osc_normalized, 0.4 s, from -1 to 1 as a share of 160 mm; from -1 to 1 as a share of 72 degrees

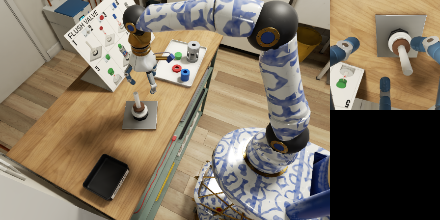R 545 -19 175, 1 -1 -100, 9 100 -1, 79, tips 0 -47 146, 41 23 146, -41 24 146. Base. Camera 248 400 761, 26 -48 -84, -90 -44 -3

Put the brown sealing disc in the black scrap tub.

[0.088, 0.270, 0.048, -0.002, 0.004, 0.011, -0.12, 0.000, 0.000, 0.000, 0.000, 0.000, 0.000, 0.000, 0.000, 0.000, 0.000, 0.000, 0.000]
